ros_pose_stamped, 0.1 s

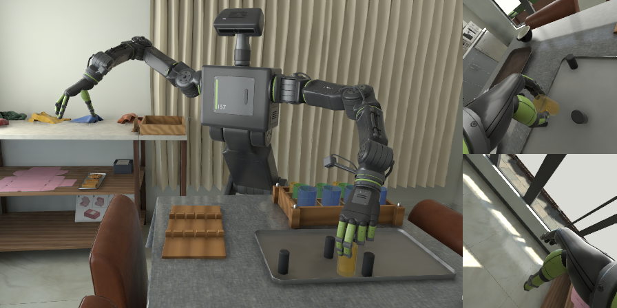R 356 -524 1007, 0 0 -100, 78 -63 0, 96, tips 15 -12 123, 21 106 124, 4 106 125, -13 107 122, -28 104 102. L 612 493 822, 0 0 -100, -99 16 0, 34, tips 14 -19 124, 24 -68 126, 6 -69 125, -10 -40 64, -21 -40 58. Base. Camera 1437 520 1219, -91 -35 -24, -37 93 4
right_pose: {position: {x: 0.3558, y: -0.5242, z: 1.0073}, orientation: {x: 0.902, y: 0.433, z: 0.000, w: 0.001}}
right_gripper: {position: 0.0960}
right_thumb: {thumb_x: 0.0150, thumb_y: -0.0120, thumb_z: 0.1231}
right_index: {index_x: 0.0211, index_y: 0.1057, index_z: 0.1242}
right_middle: {middle_x: 0.0040, middle_y: 0.1063, middle_z: 0.1253}
right_ring: {ring_x: -0.0125, ring_y: 0.1067, ring_z: 0.1216}
right_little: {little_x: -0.0281, little_y: 0.1044, little_z: 0.1022}
left_pose: {position: {x: 0.6125, y: 0.4930, z: 0.8222}, orientation: {x: 0.647, y: -0.763, z: -0.001, w: 0.001}}
left_gripper: {position: 0.0343}
left_thumb: {thumb_x: 0.0142, thumb_y: -0.0192, thumb_z: 0.1241}
left_index: {index_x: 0.0241, index_y: -0.0679, index_z: 0.1255}
left_middle: {middle_x: 0.0065, middle_y: -0.0690, middle_z: 0.1249}
left_ring: {ring_x: -0.0098, ring_y: -0.0403, ring_z: 0.0643}
left_little: {little_x: -0.0210, little_y: -0.0397, little_z: 0.0578}
base: {forward: 0.0000, left: 0.0000, turn_left: 0.000}

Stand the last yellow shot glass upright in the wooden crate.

right_pose: {position: {x: 0.3560, y: -0.5241, z: 1.0073}, orientation: {x: 0.902, y: 0.433, z: 0.001, w: 0.001}}
right_thumb: {thumb_x: 0.0149, thumb_y: -0.0120, thumb_z: 0.1231}
left_pose: {position: {x: 0.6121, y: 0.4928, z: 0.8418}, orientation: {x: 0.620, y: -0.785, z: -0.001, w: 0.001}}
left_gripper: {position: 0.0193}
left_thumb: {thumb_x: 0.0162, thumb_y: -0.0342, thumb_z: 0.1221}
left_index: {index_x: 0.0230, index_y: -0.0592, index_z: 0.1237}
left_middle: {middle_x: 0.0064, middle_y: -0.0648, middle_z: 0.1235}
left_ring: {ring_x: -0.0098, ring_y: -0.0403, ring_z: 0.0613}
left_little: {little_x: -0.0203, little_y: -0.0392, little_z: 0.0559}
